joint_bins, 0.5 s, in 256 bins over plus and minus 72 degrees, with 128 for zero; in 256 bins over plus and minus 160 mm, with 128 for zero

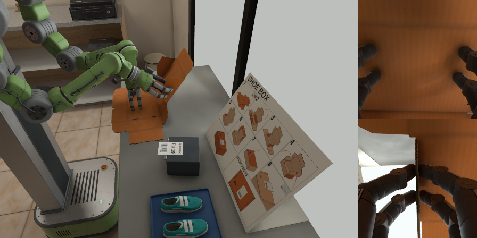R joints -18 -22 38 98 143 75 87, 572 -98 125, 79 1 -61, -1 100 0, 0, tips 19 -6 146, 18 7 146, -18 7 146, -18 -6 146. L joints -27 -10 40 79 127 138 65, 428 22 17, 1 0 -100, -1 100 -1, 95, tips 18 55 147, 18 -56 147, -18 -55 146, -18 55 146. Torso joints 710. Base. Camera 483 -938 658, 12 77 -63, 98 -18 -2

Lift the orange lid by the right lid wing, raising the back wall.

125 119 133 138 124 136 126 17 128 117 131 128 142 132 128 142 132 128 113 132 128 126 133 128 123 134 123 193 128 128 128 128 128 128 128 128 128 128 128 128 128 128 128 128
